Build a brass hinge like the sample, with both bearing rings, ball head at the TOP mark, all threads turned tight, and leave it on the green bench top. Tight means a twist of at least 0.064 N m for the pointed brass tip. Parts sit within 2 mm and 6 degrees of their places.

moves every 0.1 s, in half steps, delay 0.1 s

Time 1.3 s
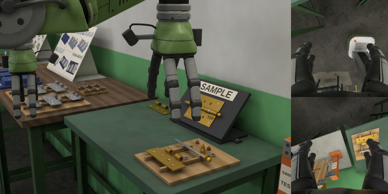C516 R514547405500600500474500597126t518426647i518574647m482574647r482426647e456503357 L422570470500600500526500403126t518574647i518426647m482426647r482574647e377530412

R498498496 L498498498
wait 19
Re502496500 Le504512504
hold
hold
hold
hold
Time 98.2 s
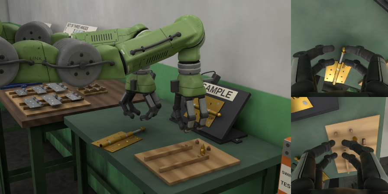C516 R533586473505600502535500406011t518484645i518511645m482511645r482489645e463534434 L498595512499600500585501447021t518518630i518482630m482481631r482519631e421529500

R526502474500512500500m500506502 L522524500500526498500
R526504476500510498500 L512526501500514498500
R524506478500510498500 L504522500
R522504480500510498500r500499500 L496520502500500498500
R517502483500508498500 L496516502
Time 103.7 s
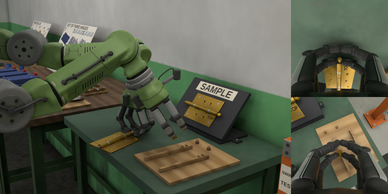C516 R518584464563578505513496401000t518495646i518508646m482513646r482489646e423555411 L493604502500600500575500434000t518508630i518495630m482489630r482512630e417535496

R422502500510476445500 L493500493i500502499
R422504498512472447500 L494500496t500499499
R422506498514468449500
R420508500516466449500
R418510499518464451500
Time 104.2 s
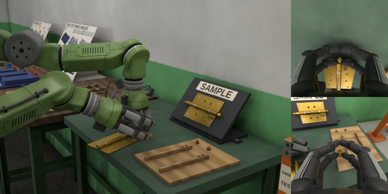C516 R500584464586543528533495406000t518495646i518508646m482513646r482489646e403557387 L493604501500600500575500434000t518508630i518495630m482489630r482512630e416535496

R420510500519462461500
R424514502521464470500
R424516502520466474500
R415524503520464478500
R407530503520464482500
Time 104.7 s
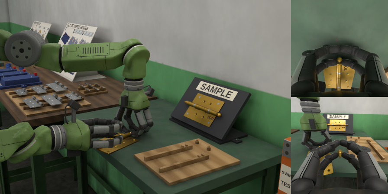C516 R480586464581508558559496419000t518495646i518508646m482513646r482489646e397554365 L493604501500600500575500434000t518508630i518495630m482489630r482512630e416535496

R409536505519468486500
R419538504517474491500
R448534502510484497500
R478526500
R494514502
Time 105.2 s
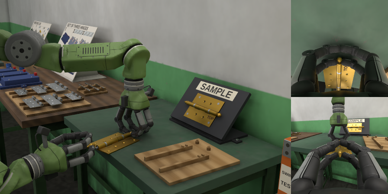C516 R462595465566493575575501434000t518495646i518508646m482513646r482489646e417554356 L493604501500600500575500434000t518508630i518495630m482489630r482512630e416535496

R496504502
hold
hold
hold
hold
R498504504500500498500
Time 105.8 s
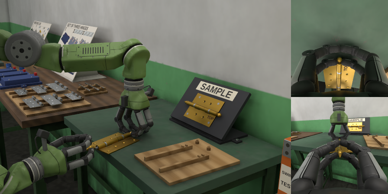C516 R461596465566493575575501434000t518495646i518508646m482513646r482489646e419554357 L493604501500600500575500434000t518508630i518495630m482489630r482512630e416535496

R498508506 Lt500503500i500497499m500500499r500500499
R500510506502500498500 Lt500508500i500489500m500495500r500504500
R500508504 Lt500511501i500486501m500493501r500506501
R498504502 Li500488501m500493501r500506501
Lt500504500
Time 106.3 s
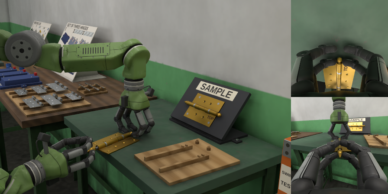C516 R462598466566491575575500434000t518495646i518508646m482513646r482489646e417556359 L493604501500600500575500434017t518517631i518485631m482484630r482516630e416536496

L494496496498500500500m500498500
L489494489498500502500t500499500i500500499
Ri500497499 L483496485498500502500i500501500
L479498482498500502500
L481498482496500502500
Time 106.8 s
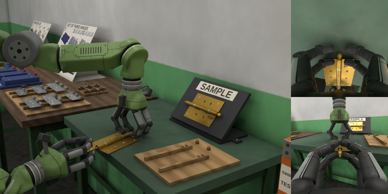C516 R462598467566492575575500434000t518495646i518508646m482513646r482489646e417556359 L490604498499600499575500434021t518519631i518481631m482481631r482519631e414536495

L485500487
L491500493
hold
L498498500500500502500
hold
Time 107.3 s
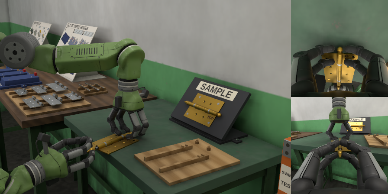C516 R462598467566492575575500434000t518495646i518508646m482513646r482489646e417556359 L488604496498600497575500434021t518519631i518482631m482481631r482519631e412537494

hold
Lt500497500i500503500m500503500r500497500
L496500500t500495500i500505500m500505500r500495500
Li500505500m500505500r500495500
Lt500496500i500505500m500505500r500495500
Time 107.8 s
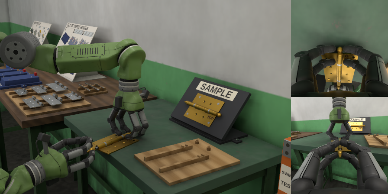C516 R462598467566492575575500434000t518495646i518508646m482513646r482489646e417556359 L488604496497600497575500434014t518515631i518485631m482484631r482516631e413536494

L498498500t500497500i500505500m500505500r500495500
Lt500497500i500505500m500505500r500499500
Lt500501499i500501499m500501499r500498499
Lt500496496i500509494m500509494r500490494
Lt500490493i500516489m500516489r500482489
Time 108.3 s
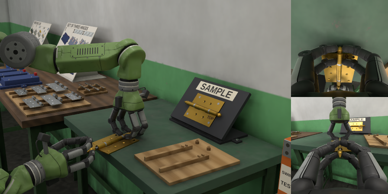C516 R462598467566492575575500434000t518495646i518508646m482513646r482489646e417556359 L488604496497600497575500434007t518513630i518489630m482489630r482513631e413536494

Lt500487492i500520486m500520486r500478485
Lt500487492
Lt500488492
hold
R500500502
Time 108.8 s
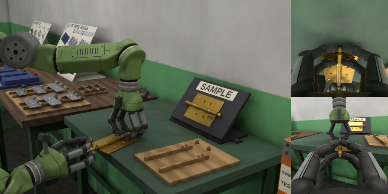C516 R462598467566492575575500434000t518495646i518508646m482513646r482489646e417556359 L488604496497600497575500434006t518511630i518490630m482488630r482512630e413536494

R502500504
R502500504500500498500
R500500504
R500500504
hold
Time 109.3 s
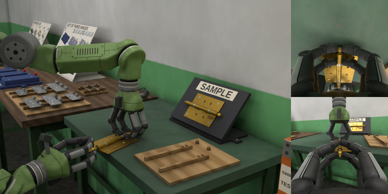C516 R463599467566491575575500434000t518495646i518508646m482513646r482489646e414557361 L488604496497600497575500434006t518511630i518490630m482488630r482512630e413536494

R500498502
R500498502
R500498502
R500498504
hold
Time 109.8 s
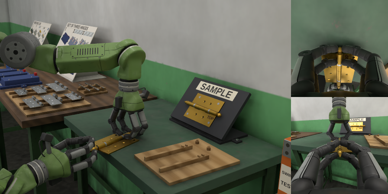C516 R463599468566491575575500434000t518495646i518508646m482512646r482490646e412557361 L488604496497600497575500434006t518511630i518490630m482489630r482512630e413536494

R500498504502500502500m500496499
R502498502515500517500
R504498500531500535500i500496498
R504500496550500554500
R506502495563500569500
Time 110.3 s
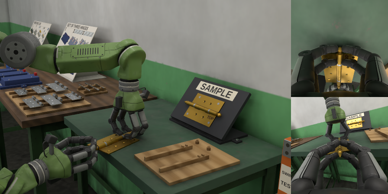C516 R464599468568492573573524436000t518495646i518508646m482512646r482490646e412557361 L488604496497600497575500434006t519511630i518490630m482489630r482512630e413536494

R508504495566500576500
R506504495566500578500
R504508496568500578500
R504510498568500578500
R502512500566500578500
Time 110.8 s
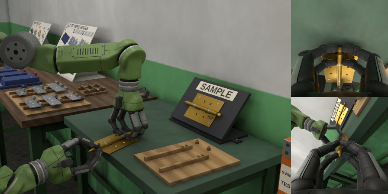C516 R466601466572497570528593475000t518495646i518508646m482512646r482490646e414557361 L488604496497600497575500434006t519511630i518489630m482489630r482512630e413536494

R500512500566502578500
R500512502566502578500
R498512502564500575500
R496510502555500563500
R496508504540500547500
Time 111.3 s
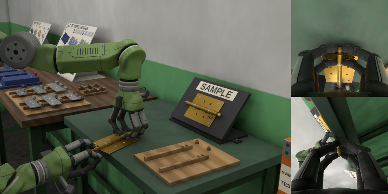C516 R466604466571504570457582538000t518495646i518508646m482511646r482490646e413556360 L488604496497600497575500434006t519511630i518489630m482489630r482512630e413536494

R496506502520500528500
R496504498
R496502496i500497499
R496502496500500500500
hold
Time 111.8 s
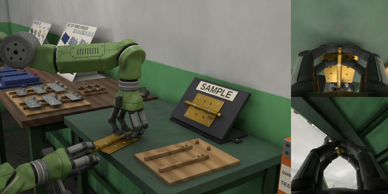C516 R465605466570506571448572545000t518495646i518508646m482511646r482489646e413556359 L488604496497600497575500434006t519511630i518489630m482489630r482512630e413536494

hold
Rt500502499
R496502498496500496500t500499499i500500499m500500499r500502499
R500500496484500481500t500492500i500505500m500503500r500498500
R504498496469500459500t500488501i500509501m500505501r500495501
R506496496453500438500t500490501m500505501
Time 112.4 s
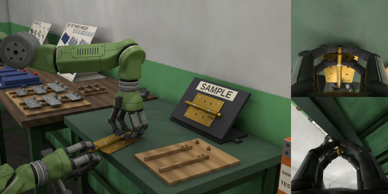C516 R466605465571505571455581539004t518490646i518510646m482512645r482487646e413556359 L488604496497600497575500434006t519511630i518489630m482489630r482512630e413536494

R506492500440500425500r500496500
R504488500434502418500i500502500
R502488500435502416500
R498488502435502416500t500501500
R494488504435502416500r500501500
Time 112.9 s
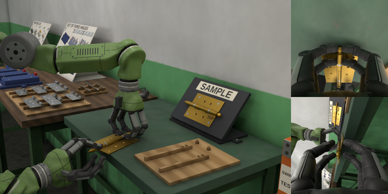C516 R468602465571494570524596484018t518483647i518517647m482516646r482482647e407557363 L488604496497600497575500434006t519511630i518490630m482489630r482512630e413536494

R492488505433502416500i500499500
R492490505432502418500r500503500 Lt500489493i500520485r500478485
R489490507432502418500
R487494509433502416500r500504499
R487496509435502416500
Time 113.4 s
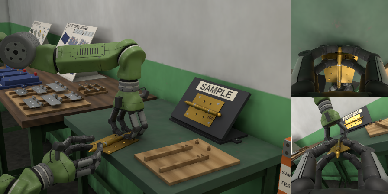C516 R466599467565488575575527440016t518484647i518516647m482516646r482482647e399558366 L488604496497600497575500434006t519511630i518490630m482489630r482512630e413536494

R487498509434502418500r500504499
R487500509432502418500r500504499
R487502507432502418500r500504499
R487504507434502418500
R487506507435502416500
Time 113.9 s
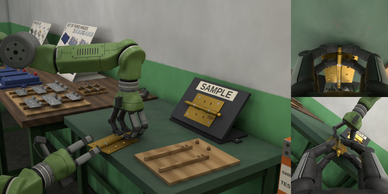C516 R463600469558491581557434452016t518484647i518516647m482516646r482484647e391557370 L488604496497600497575500434006t519511630i518489630m482489630r482512630e413536494

R489508507433502416500r500502499
R492510505432502418500
R496510504432502418500r500499500
R498510500432502418500
R498510498434502420500r500498501
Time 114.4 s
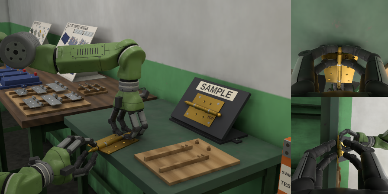C516 R462603470556501583479403515016t518484647i518516647m482516646r482486646e390556369 L488604496497600497575500434006t519511630i518490630m482489630r482512630e413536494

R498510498436504421500
R502510496438504423500
R504510494438504425500
R507506493438504425500
R509504493436504423500
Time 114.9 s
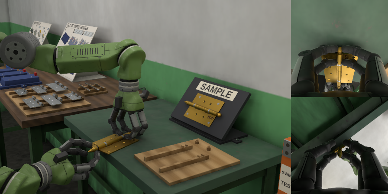C516 R463606469560507580431454556016t518484647i518516647m482516646r482484647e396556364 L488604496497600497575500434006t519511630i518490630m482489630r482512630e413536494

R507504493442504429500
R507502493453504442500
R504500494471502464500
R500498498487502485500
hold
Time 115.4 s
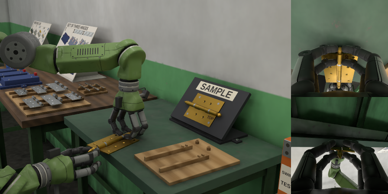C516 R465607467565507575425517564016t518484647i518516647m482516646r482484647e403556362 L488604496497600497575500434006t519511630i518490630m482489630r482512630e413536494

hold
Rt500501500r500501500
R498498502t500505500i500495500m500496500r500506500
R496498502500502498500t500505500
Rt500505500i500495500m500496500r500506500
R498500502502500500500t500505500i500495500m500501500r500501499
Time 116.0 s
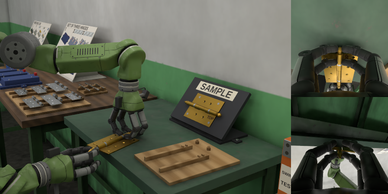C516 R465606468566507575426518564009t518488647i518513647m482515647r482487647e407556361 L488604496497600497575500434006t519511630i518490630m482489630r482512630e413536494

Rt500505500i500495500
R496498502504500504500t500505500i500495500
R494498502514500519500t500501499i500498499m500497499r500504499
R492498503531500537500t500503498i500494497m500492497r500509497
R489498507550500556500t500504497i500493496m500491497r500510496
